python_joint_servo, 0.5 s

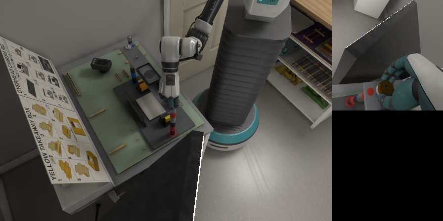R joints 42 18 91 24 -97 -7, 590 -317 1110, 0 1 -100, 98 19 0, 24, tips 14 27 124, 24 65 125, 6 67 125, -10 41 57, -22 41 52. Torso joints 447. Base. Camera 1141 -215 1948, -51 -12 -85, -22 98 -1
arm.servo_j([0.732, 0.306, 1.595, 0.427, -1.684, -0.124])
arm.gripper.move(0.024)
arm.move_thumb(0.014, 0.027, 0.124)
arm.move_index(0.024, 0.065, 0.125)
arm.move_middle(0.006, 0.067, 0.125)
arm.move_ring(-0.010, 0.041, 0.057)
arm.move_little(-0.022, 0.041, 0.052)
torso.move(0.447)
base.move(0.000, 0.000, 0.000)

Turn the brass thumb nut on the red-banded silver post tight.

arm.servo_j([0.803, 0.012, 1.384, -0.509, -1.747, 0.744])
arm.gripper.move(0.009)
arm.move_thumb(0.016, 0.040, 0.120)
arm.move_index(0.023, 0.062, 0.124)
arm.move_middle(0.006, 0.061, 0.123)
arm.move_ring(-0.010, 0.043, 0.055)
arm.move_little(-0.021, 0.042, 0.051)
